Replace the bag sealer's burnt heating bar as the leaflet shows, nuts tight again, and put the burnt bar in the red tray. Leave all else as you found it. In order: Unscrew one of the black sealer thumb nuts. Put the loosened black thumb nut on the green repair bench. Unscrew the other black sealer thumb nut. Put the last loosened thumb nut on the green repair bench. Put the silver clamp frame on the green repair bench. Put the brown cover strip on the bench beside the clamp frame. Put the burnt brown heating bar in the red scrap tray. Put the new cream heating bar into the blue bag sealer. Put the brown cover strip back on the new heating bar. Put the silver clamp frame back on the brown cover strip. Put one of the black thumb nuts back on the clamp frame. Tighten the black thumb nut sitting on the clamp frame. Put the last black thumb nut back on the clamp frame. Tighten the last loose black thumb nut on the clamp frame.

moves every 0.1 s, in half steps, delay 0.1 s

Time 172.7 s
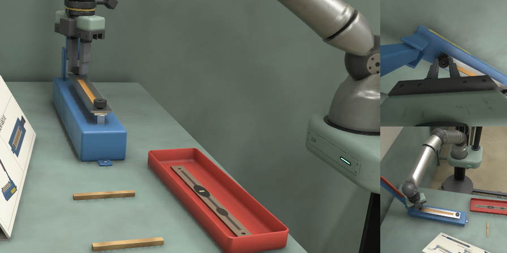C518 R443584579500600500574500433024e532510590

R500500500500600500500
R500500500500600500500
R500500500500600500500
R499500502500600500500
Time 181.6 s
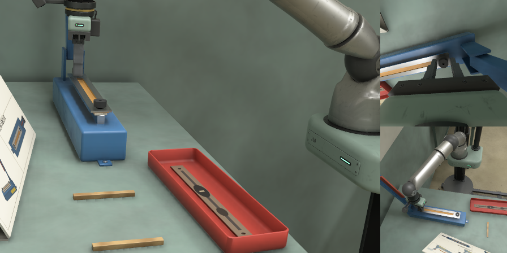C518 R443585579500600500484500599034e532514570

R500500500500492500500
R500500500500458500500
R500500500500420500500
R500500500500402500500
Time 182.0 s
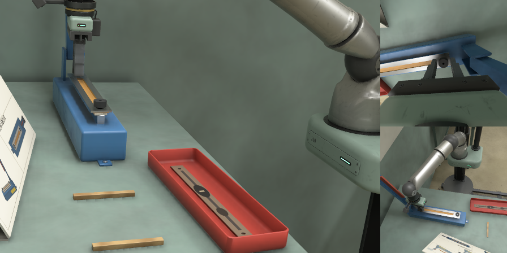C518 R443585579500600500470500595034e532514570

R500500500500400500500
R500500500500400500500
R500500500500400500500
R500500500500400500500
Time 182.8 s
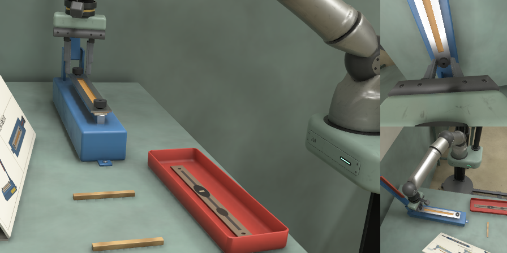C518 R443585579500600500401500484034e533511578

R500498500500402500500
R499500502500400500500
R500500500500400500500
R500500500500400500500
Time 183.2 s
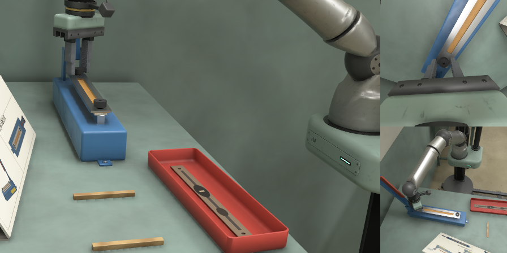C518 R443585579500600500449500414034e533510582

R500500500500400500500
R502500501501400498500
R501500498501402498500
R500500500500402500500
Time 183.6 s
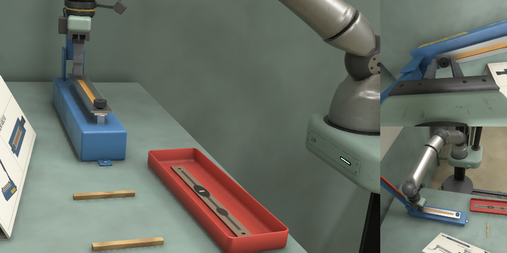C518 R443585580500600500523500403034e532510586

R500500500500400500500
R500500500500400500500
R500500500500404500500
R500500500500428500500
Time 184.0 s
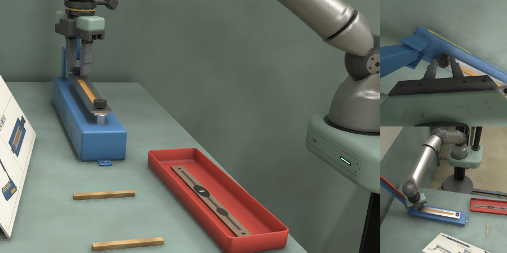C518 R443585579500600500578500438034e532510590

R500502500500454500500
R500502500500478500500
R500500500
hold
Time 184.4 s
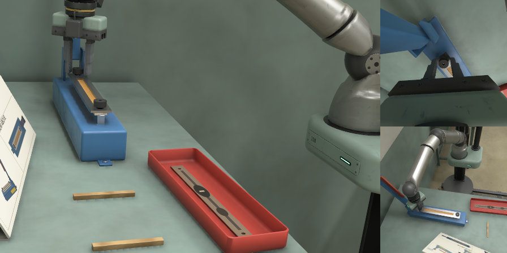C518 R443585580500600500598500482034e532511592

R500500500500500500466
R500500500
hold
hold
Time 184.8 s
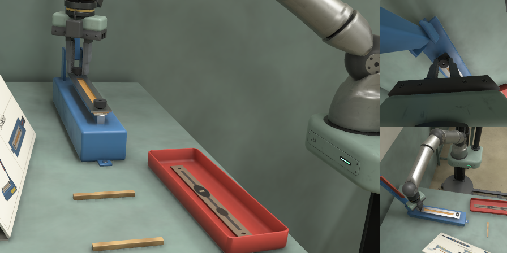C518 R443585580500600500598500482024e532511592

R500500500500502500500
R500500500500516500500
R500500500500534500500
R500500500500562500500
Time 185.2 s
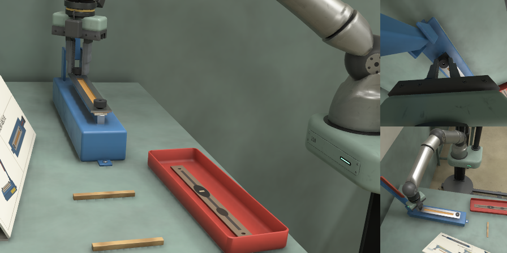C518 R443585580500600500596500474024e532511592

R500500500500588500500
R500500500500598500500
R500500500500600500500
R498500499500600500500
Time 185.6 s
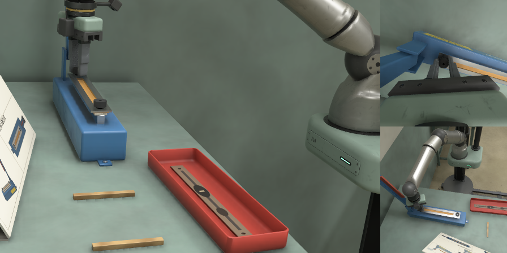C518 R444585579500600500567500426024e532510589

R498500499500600500500
R498500499500598500500
R499500502500600500500
R499500502500600500500
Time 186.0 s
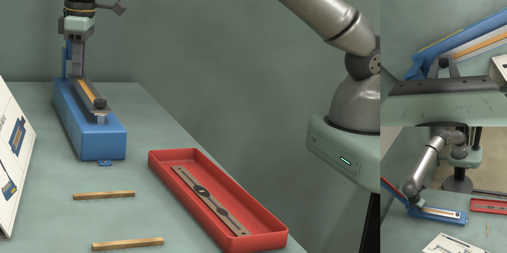C518 R444585579500600500488500401024e532510585

R499500502500600500500
R499500502500600500500
R499500502502600501500
R499500502502600501500
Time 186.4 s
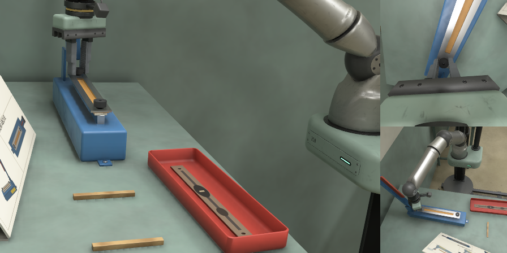C518 R444585579500600500422500437024e532511581

R499500502500600500500
R501500503500600500500
R501500503500600500500
R501500503500600500500
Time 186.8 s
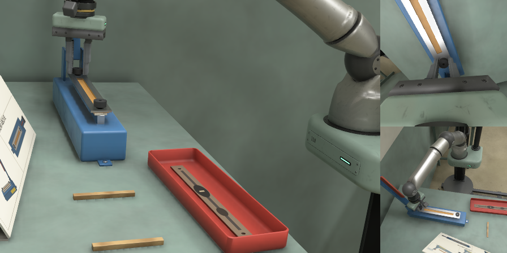C518 R443585579500600499400500509024e533511577

R501500503503600499500
R501500503501600498500
R501498503500600500500
R501498503500600500500
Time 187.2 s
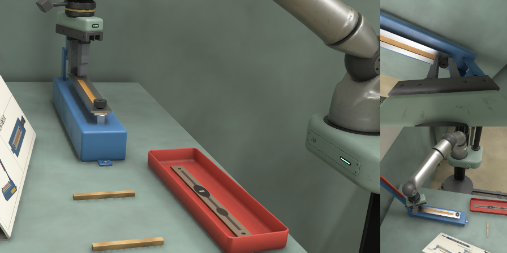C518 R443585579500600500435500576024e533513573

R502498501501592498500
R502498501501556498500
R502498501500520500500
hold
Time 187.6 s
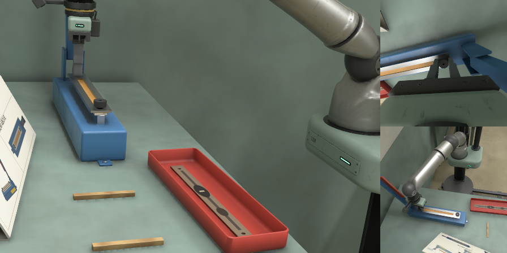C518 R443585579500600500482500598024e532514570

hold
R502498501500498500510
hold
hold
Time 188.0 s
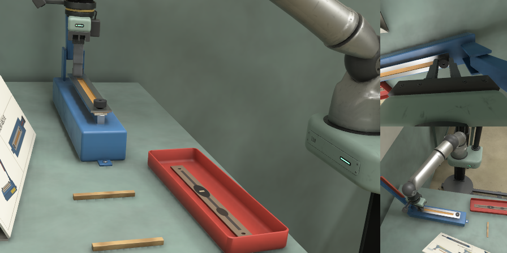C518 R443585579500600500483500599034e532514570

hold
R500502500500494500500
R500502500500458500500
R500500500500420500500
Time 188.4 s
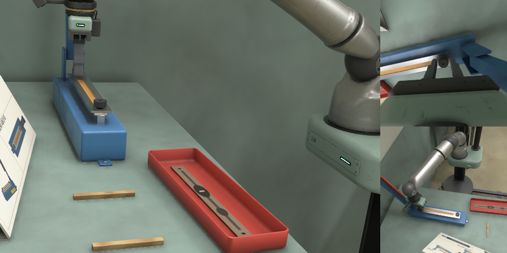C518 R443585579500600500477500597034e533514570

R500500500500402500500
R500500500500400500500
R500500500500400500500
R500500500500400500500
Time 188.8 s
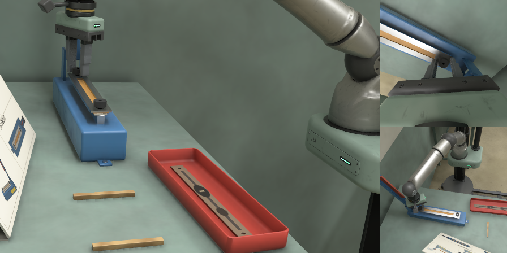C518 R443585579500600500423500564034e533513573

R500500500500400500500
R500500500500400500500
R502500501500402500500
R500500500500400500500
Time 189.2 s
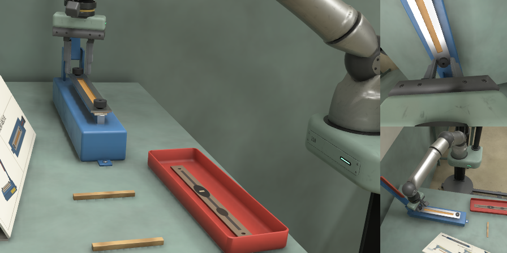C518 R443585579500600500401500483034e533511577

R500500500500400500500
R500500500500400500500
R500500500500402500500
R500498500500402500500
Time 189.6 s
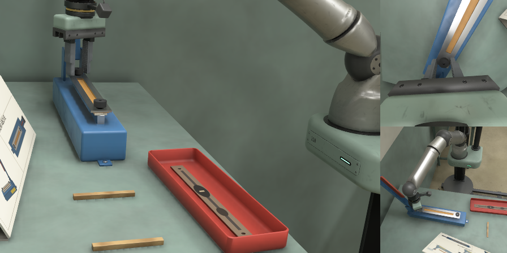C518 R443585579500600500433500425034e533510581

R500498500500400500500
R500500500500400500500
R500502500500400500500
R500500500500400500500
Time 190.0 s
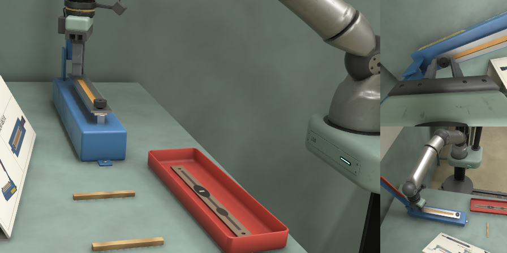C518 R443585579500600500513500401034e532510585

R500500500500400500500
R500500500500400500500
R500500500500400500500
R500500500500406500500
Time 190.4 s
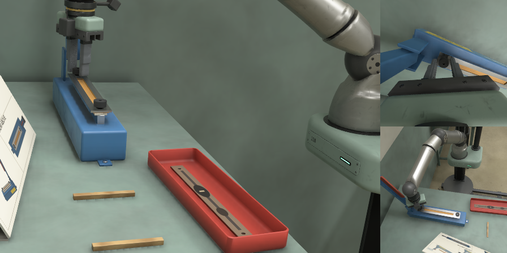C518 R443585579500600500572500431034e532510590

R500502500500428500500
R500502500500454500500
R500500500500478500500
hold
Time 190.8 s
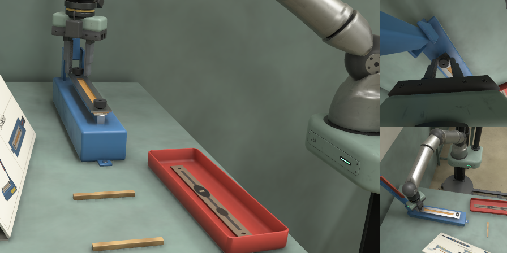C518 R443585579500600500598500481034e532511593

hold
R500500500500500500466
hold
hold
